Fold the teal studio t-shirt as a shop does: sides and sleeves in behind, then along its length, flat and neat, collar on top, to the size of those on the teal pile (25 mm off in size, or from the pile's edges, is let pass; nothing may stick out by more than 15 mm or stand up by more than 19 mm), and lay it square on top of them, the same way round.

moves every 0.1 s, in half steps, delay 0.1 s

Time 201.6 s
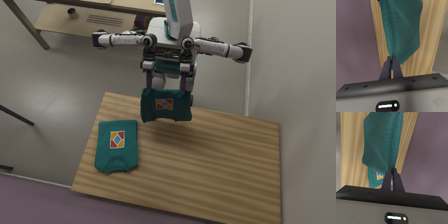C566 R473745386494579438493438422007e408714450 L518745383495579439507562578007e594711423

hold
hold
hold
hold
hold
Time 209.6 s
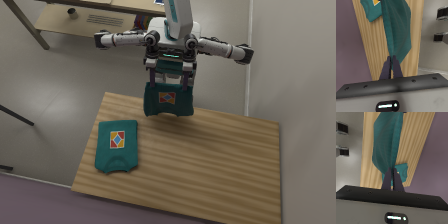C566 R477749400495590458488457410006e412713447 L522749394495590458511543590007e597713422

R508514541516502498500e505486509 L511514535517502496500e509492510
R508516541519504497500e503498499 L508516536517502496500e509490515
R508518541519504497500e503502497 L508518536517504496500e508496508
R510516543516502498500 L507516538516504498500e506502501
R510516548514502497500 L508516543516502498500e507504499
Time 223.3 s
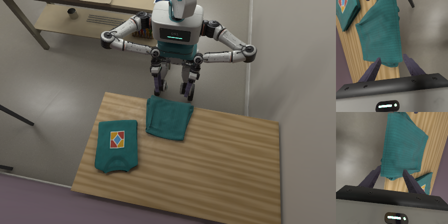C566 R482823434506583445484446417080e406744476 L531823425475584451516553583080e621749453

R502542505493498501500 L502542505492500503500
R502538505488498502500 L502538505490500502500
R502536505487500501500 L502536505488502503500
R502532505482500501500 L501532503482502505500
R501530503479498504500 L502530501478500506500
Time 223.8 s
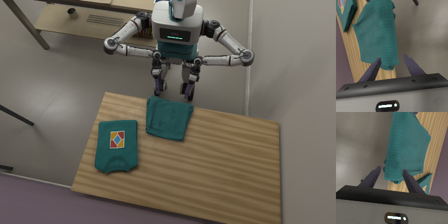C566 R482834436506578437485439423080e409754473 L531834427471578444515561578080e621758452

R502528501479498504500 L499526502478500506500
R502526501479500504500 L497524503478502506500
R502524501477500503500 L499524502479502504500
R502522501479498504500 L499522502479502504500
R501518503481498503500e515548500 L500518500481502505500
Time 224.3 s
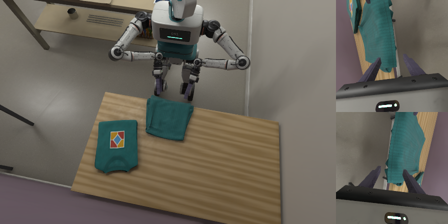C566 R483842436504563423488423437080e415768469 L532842427467564430512576564080e620772453

R501516503481500503500e508556508 L500514500481500505500e503548514
R502514501481500503500e506554511 L497512501481500505500e505554519
R500510500481498503500e504546511 L499510502483502504500e502542520
R500508500484498502500e504538511 L500508500485502504500e501532518
R500508500486500503500e504534511 L500506500487500505500e501528513
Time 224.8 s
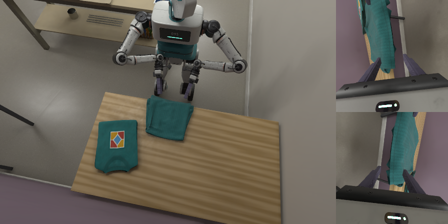C566 R483846437504548412491413452080e417782471 L531846428464549420510587548080e620784457

R501504503488500502500e502530512 L498504499488500503500
R501502503491500500500 L497502501488502502500
R500502500495500502500e499514506 L499502502491500500500
R500502500497498501500 L499502502495500502500
hold
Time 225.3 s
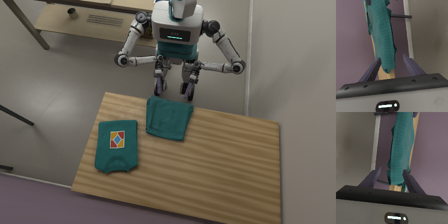C566 R483847437503539408492408461080e418789473 L531847428463538415508592538080e619790459

R500500500500500500500 L500500500
hold
hold
R503502499498500499503 L497500501498500499500
R504504495497500501505e499514506 L494504499496500500505
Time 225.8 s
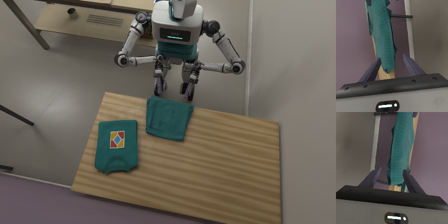C566 R483847437504539408493408461080e418789473 L531847428462537415507592537080e619790459

R507506494495500502500e498522510 L490506498495500502500
R508506492493500501510e502524512 L488506497495500502509
R508506491493500501500e502520510 L486506496494500499500
R509506489493500501505e502520510 L485506495493500501511
R507504488493500501500e505520509 L484506491493500501500
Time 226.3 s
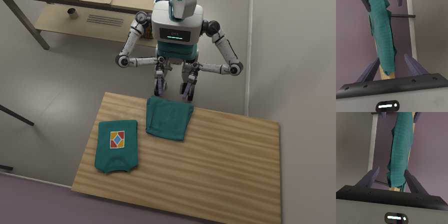C566 R485848435503534406494406466090e419794476 L528848427462533413506594533089e616794458

R508502486493500501500e503518508 L486504487493500501500
R507500483493500501500e503514508 L487500484493500501500
R505500483493500501500e500512509 L488498482493500501500
R502500479e497508507 L491498481495500502500
R497500477496500500500e492504508 L492500477496500500500
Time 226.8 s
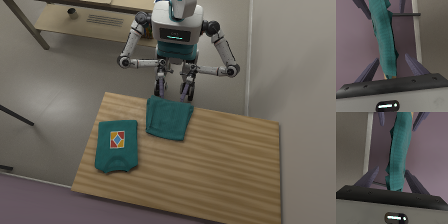C566 R487849431502528404495404472095e420799478 L524849424462526411505596526095e611797457

R496498474496500500500e490502509 L493498475496500500500
R493498475496500500500e490502509 L495498476496500500500
R493498475e490502509 L497498477497500501500
R494498478497498501500e490502509 L497498477497500501500
R495498482497500501500 L500498480
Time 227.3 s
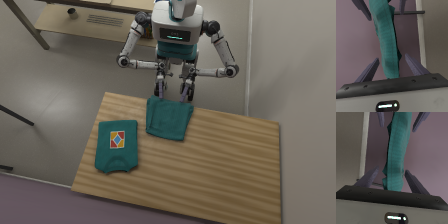C566 R486849424502524403495403476095e417800480 L523849417462522410504597522095e610796456

R497500488497500501491 L499500487498500499491
L501498494
R500498500500500500479 L500498500500500500479
R501496503 L501496503
R499494502500500500488 L501496503500500500470
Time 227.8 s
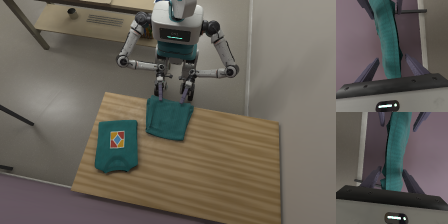C566 R485848421502522403496403477074e416800481 L522848414462521410504598521091e610796455

R499494502 L501496503
R501494503500500500488 L500494504500500500489
R501494503 L500492504
R501492503500500500490 L501494503500500500488
R501494503500500500488 L501496503
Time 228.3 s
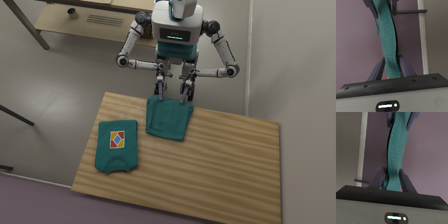C566 R485847422502523403496403477050e416800481 L523846415462521410504598521050e610795455

R501496503500500500490 L501496503499500502488
R500496504500500500490 L499496502
R498496504500500500490 L498498504500500500490
R499500502500500500490 L500498504
R501500503500500500495 L501500503500500500497
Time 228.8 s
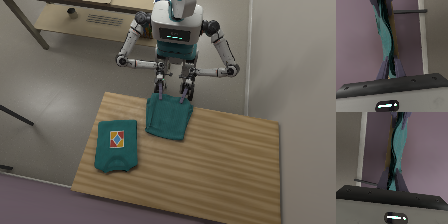C566 R485845423502523403496403477020e416799481 L523845416462520410504598521017e611795455

hold
hold
R500500500500500500492 L500500500500500500493
R500500500500500500492 L499500502500500500493
hold
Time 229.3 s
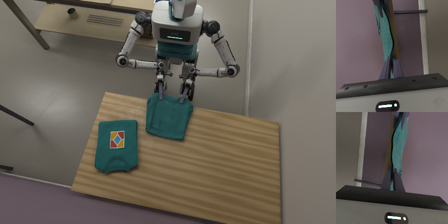C566 R486845423502522403496403478008e416799481 L523845416462520410504598520009e611795456

hold
R499502502
hold
hold
R500502500
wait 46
R498494499503500499500 L501494498504500500500
R499488497505500498500 L500488496507500499500
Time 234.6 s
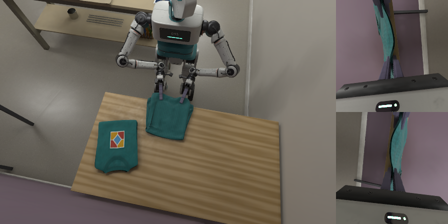C566 R486845423502522403496403478008e416799481 L523845416462520410504598520009e611795456

R499484493508500497500 L501482494508500497500
R499480493510500498495 L499478493508500497500
R499476493512500498500 L499476493510500498500
R498474490512500498500 L500474491512500498500
R497472488512500498500e490468489 L498472488512500498500
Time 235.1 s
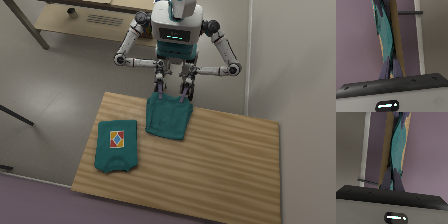C566 R485840422503530405494405470005e413795480 L523840415462528412506596528009e613790454

R497470488512500498500e490466489 L497470486512500498500
R497468486512500497500e488466493 L498470484514500497500
R496466483512500497500 L496468483514500497500
R495466481514500497500 L495464481514500497500e505454489
R496464479517500496500 L496464479515500496500e507448488
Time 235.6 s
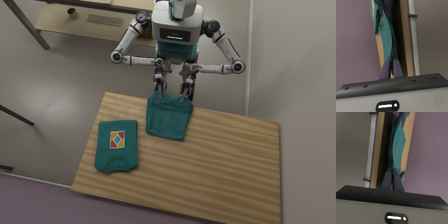C566 R484832418504541409492409459005e409786478 L522832411463540416507591540009e616781452

R495462476517500496500 L497462477515500496500e504450491
R495462476517500496500 L495460476516500498500e505450493
R494460473517500496500 L496460474517500496500
R492458473517500496500 L497458472517500496500
R494456473517500496500 L495456472517500496500
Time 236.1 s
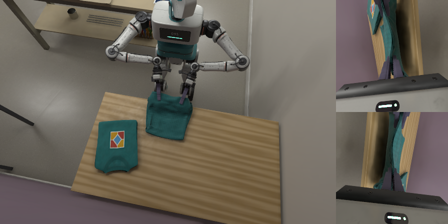C566 R483821411505555416490417445005e406773477 L521821404464553423510584553009e617767450

R496454474516500498500 L495456472517500496500
R494454473516500498500 L496456474517500496500
R496452474517500496500 L495454476517500496500
R495450476517502496500 L495450476517500496500
R495450476517500496500 L495450476516500498500
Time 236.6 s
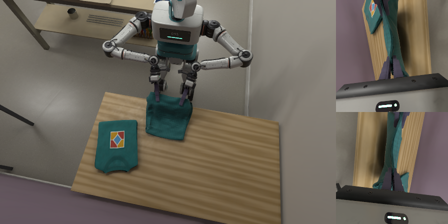C566 R481808404507567426488427433005e405762476 L519809397466565432513574566009e616754449

R495450476515500496500 L495452476516498498500
R495450476514500497500 L495450476515498496500e478458495
R495452476514500497500 L495450476514500497500
R496450479514500497500 L496450479514500497500
R495450481512500498500 L497450481514500497500
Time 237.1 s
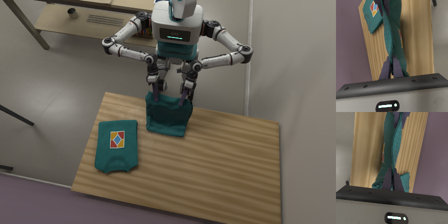C566 R480795397509577437485438423005e408753474 L518794390468576443514564576009e612743448

R495450482512500498500e518464493 L496450483512500498500
R496450485512502498500 L498452484510500498500
R498452488510502498500 L499452487510500498500
R498454488510500498500 L498454488510500498500
R498454490510500498500 L498454490510500498500
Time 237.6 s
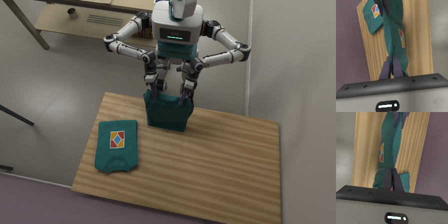C566 R479782393510583445484447417005e413744471 L517782385469582451516555582008e606737447

R498456490507500499500 L498456490507500499500
R500458491507500499500 L499458493507500499500
R499458493507500499500 L499460493507500499500e476476500
R498462495507500499500 L499460493505498498500
R498464495504500500500 L500464496505498498500
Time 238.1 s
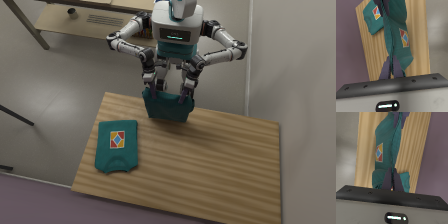C566 R479769390512587453483455412005e420738469 L517769383471586459517547587008e599732446

R498466495504500500500 L498466495504500500500
R500470496504500500500 L500470496504500500500
R500472496504500500500 L500472496
R499474497503500499500 L499474497503500499500
R500476500503500499500 L500478500
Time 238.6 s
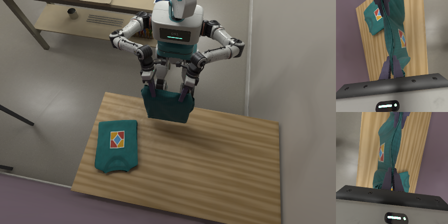C566 R479760389513589457483459410005e426733468 L516760381472588463517543589008e593728446

R500482500 L501482498503500499500
R500486500503500499500 L501484498
R498490499
hold
hold
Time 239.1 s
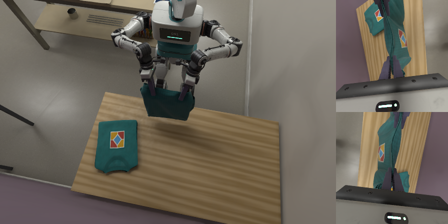C566 R478755388514590459483461409005e428731468 L516755381472589465517541590008e590725446

hold
hold
hold
hold
hold
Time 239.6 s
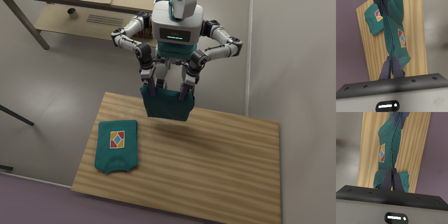C566 R479755388514590459483461410005e428731468 L516755381472589465517541590008e590726446

hold
hold
R500500500
hold
hold
L500498500
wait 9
B501500503
B503500510
L501500498502500501500 B505500519
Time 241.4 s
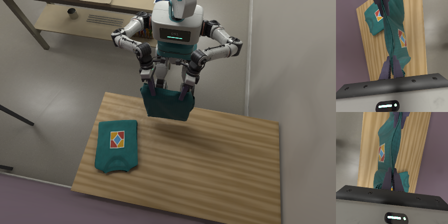C566 R479755388514590459483461409005e429731467 L516755381472589465517541590008e590725446

B508500528
R503500499 L504500502 B511500537
R503500499 B514501545
L503500499 B516501552
B518501558
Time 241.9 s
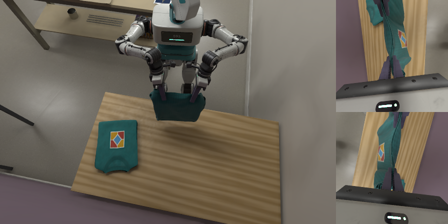C566 R496755380519590461494461408005e437731452 L535755377476589462506540591008e600726451

R502500501 L502500501 B519501564
L502500501 B520501569
B522501573
L502500501 B523502576
B524502578
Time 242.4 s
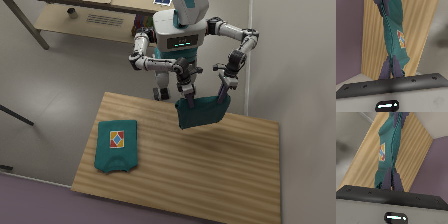C566 R536755369528590467517461409005e461730424 L574755376487589457483540590008e619726464

B524502580
B523502580
B523502578
B523501576
L500500500501498498500 B522501573
